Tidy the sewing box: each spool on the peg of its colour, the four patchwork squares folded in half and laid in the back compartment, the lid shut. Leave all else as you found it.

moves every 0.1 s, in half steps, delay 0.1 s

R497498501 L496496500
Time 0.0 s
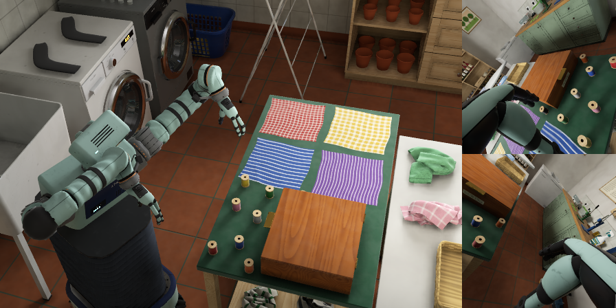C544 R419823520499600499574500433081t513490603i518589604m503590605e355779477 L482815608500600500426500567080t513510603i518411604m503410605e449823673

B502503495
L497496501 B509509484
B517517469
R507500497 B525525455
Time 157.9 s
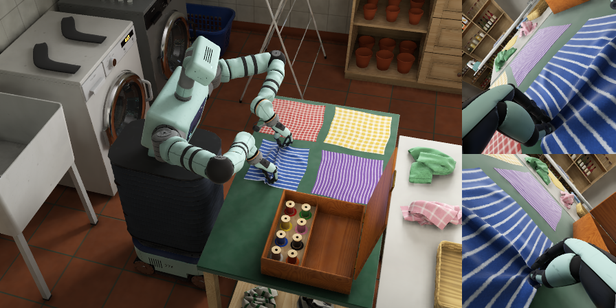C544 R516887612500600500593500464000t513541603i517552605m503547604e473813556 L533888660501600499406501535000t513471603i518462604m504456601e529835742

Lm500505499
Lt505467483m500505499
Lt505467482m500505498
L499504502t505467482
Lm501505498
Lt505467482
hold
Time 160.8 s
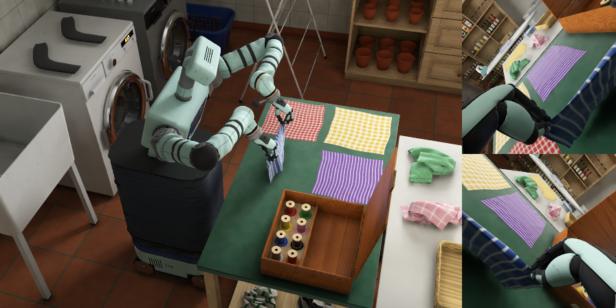C544 R516855612500600500594500465000t513541603i517552605m503547604e461796554 L534855660500600500406500535000t512470603i518461604m505457603e525813743

R498458499 L498458499
R500466500 L498466499
R499474502 L497474501
R497484501 L499484502
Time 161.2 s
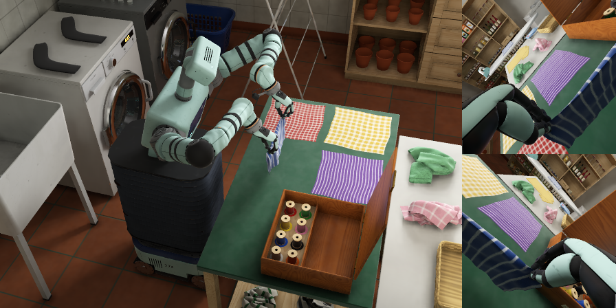C544 R516846612500600500594500465000t513541603i517552605m503547604e458793555 L534846660500600501406500535000t512470603i518461604m505457603e523808743

R497494501
hold
hold
hold
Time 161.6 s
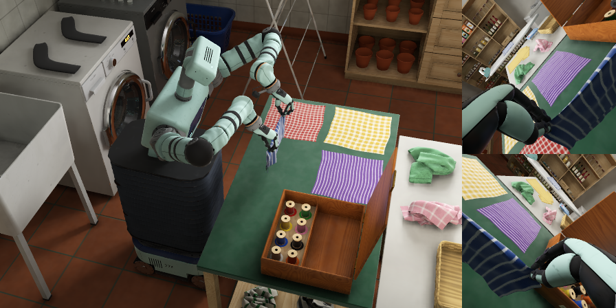C544 R516844612500600500594500465000t513541603i517552605m503547604e458792555 L534844660500600500406500535000t512470603i518461604m505457603e523807743

hold
hold
hold
hold
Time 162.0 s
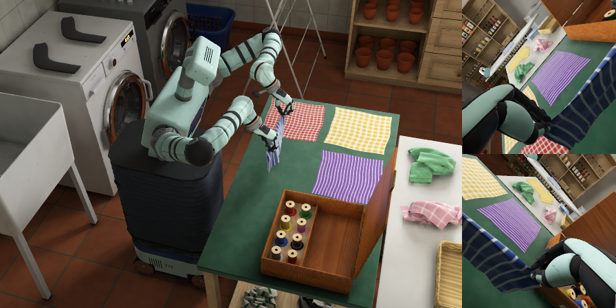C544 R516844612500600500594500465000t513541603i517552605m503547604e458792555 L534844660500600501406500535000t512470603i518461604m505457603e523807743

hold
hold
hold
hold
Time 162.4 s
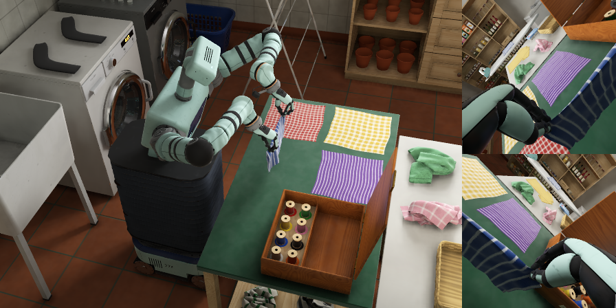C544 R516844612500600500594500465000t513541603i517552605m503547604e458792555 L534845660500600501406500535000t512470603i518461604m505457603e523807743

hold
hold
hold
hold
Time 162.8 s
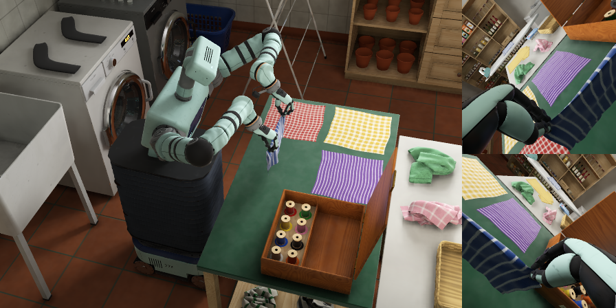C544 R516844612500600500594500465000t513541603i517552605m503547604e458792555 L534845660500600501406500535000t512470603i518461604m505457603e523807743

hold
hold
R504484500499498497500 L502486501
R510470499 L507474500498498499500
R513462498499498497500 L509466501498496496500
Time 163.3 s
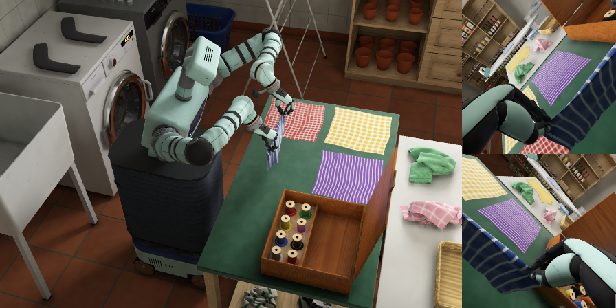C544 R517843612500600500594500465000t513541603i517552605m503547604e458792555 L534844660500600501406500535000t512470603i518461604m505457603e523807743

R514460499499496497500 L511464502499496497500
R517460499499496497500 L509464501499496497500
R517460499499496497500 L510466499499496497500
R514462499499496497500 L512468500499496497500
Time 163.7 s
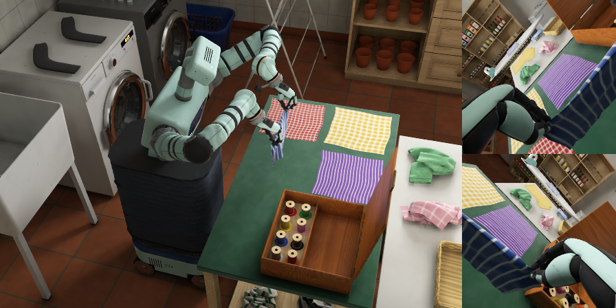C544 R521835612502600499595498468000t513541603i517552605m503547604e457789556 L537836660502600499405502533000t512470603i518461604m505457603e522803742

R512468500499496497500 L509472501499496497500
R505480499499498497500 L502482501
hold
R497496501
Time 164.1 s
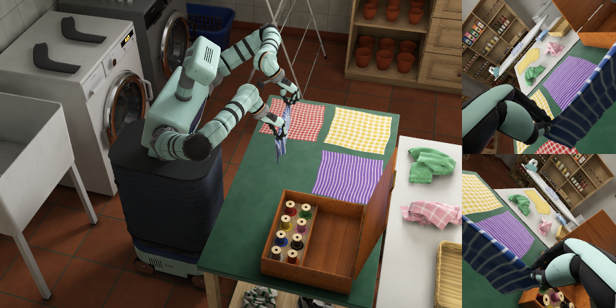C544 R524829611503600499595497470000t513541603i517552605m503547604e456788557 L539831660503600499405504530000t512470603i518461604m505457603e521801742

hold
hold
hold
B501496500
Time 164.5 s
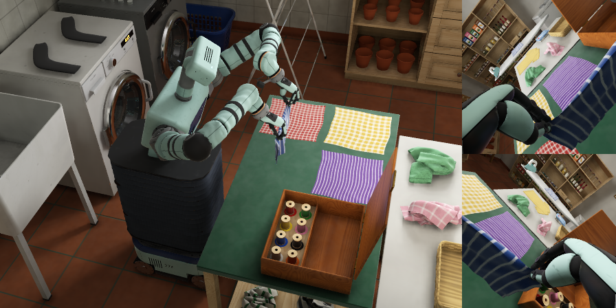C544 R524829611504600499595496470000t513541603i517552605m503547604e456788557 L539831660504600499405504530000t512470603i518461604m505457603e521801742

B502487500
L499496495500500500500 B504477501
L497496489 B505468501
B507460501
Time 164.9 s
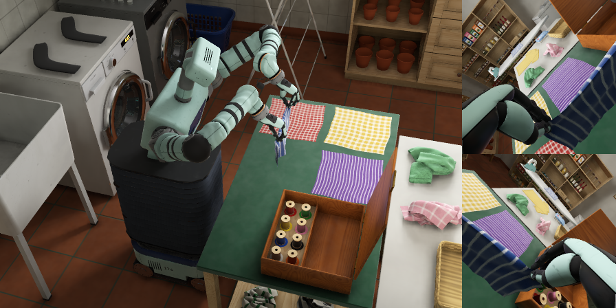C544 R523828607504600498595496470000t513541603i517552605m503547604e456788551 L539831656503600498405504530000t512470603i518461604m505457603e520801736

B508452502
B509446502
B510441502
B511437502
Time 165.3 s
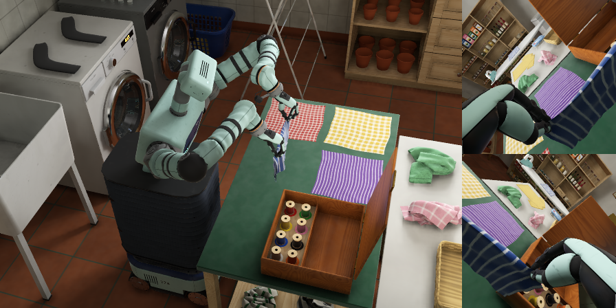C544 R521829586504600499596496471000t513541603i517552605m503547604e453788531 L536831635503600499405504530000t512470603i518461604m505457603e517801716

B511435501
B511434501
B511436502
B511439502
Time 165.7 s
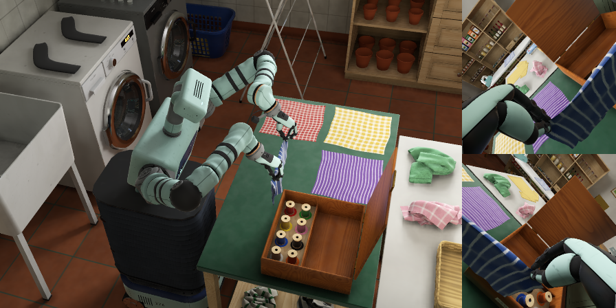C544 R517829557504600499596496471000t513541603i517552605m503547604e450788502 L532831606503600499404504529000t512470603i518461604m505457603e513801688

B510442502
B509448502
B507455501
B506462501
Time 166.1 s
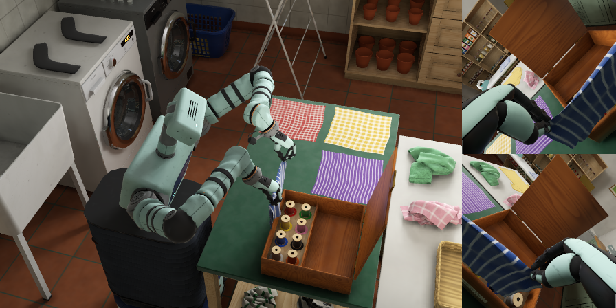C544 R515829531504600499596496472000t513541603i517552605m503547604e448788477 L529831581504600499404504528000t512470603i518461604m505457603e509801663

B505471501
B504480500
B502490500
L499498506
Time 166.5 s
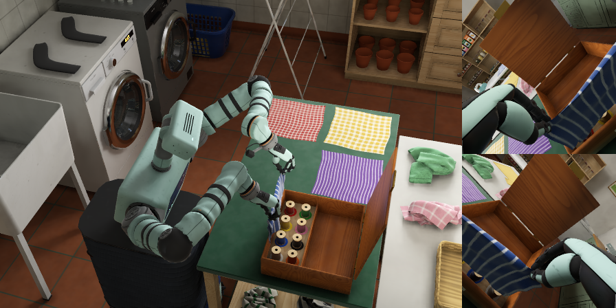C544 R513829518504600499596496472000t513541603i517552605m503547604e447788463 L527831567504600499404504528000t512470603i518461604m505457603e508801649

hold
hold
hold
hold
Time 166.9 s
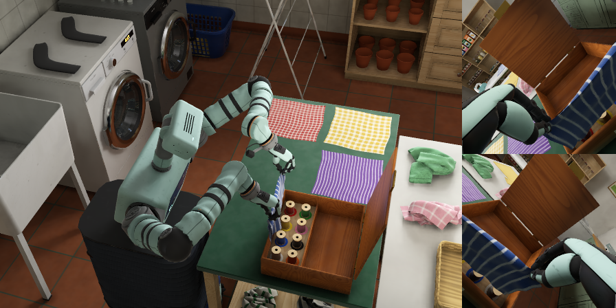C544 R513829519504600499596496472000t513541603i517552605m503547604e447788462 L527831568504600499404504528000t512470603i518461604m505457603e508801648

hold
hold
hold
hold
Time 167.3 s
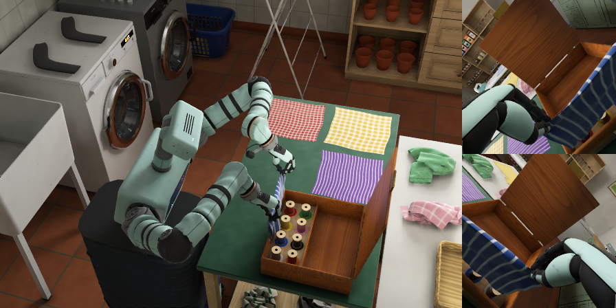C544 R513829518504600499596496472000t513541603i517552605m503547604e447788462 L527831567503600499404504528000t512470603i518461604m505457603e508801648

hold
hold
hold
hold
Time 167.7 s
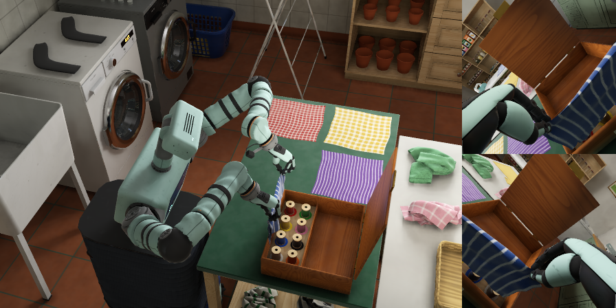C544 R513829518504600499596496472000t513541603i517552605m503547604e447788462 L527831567503600499404504528000t512470603i518461604m505457603e508801648

hold
hold
R500498500 L500498500
R512496495 L512498495
R524496491499500497500 L524496491499500497500
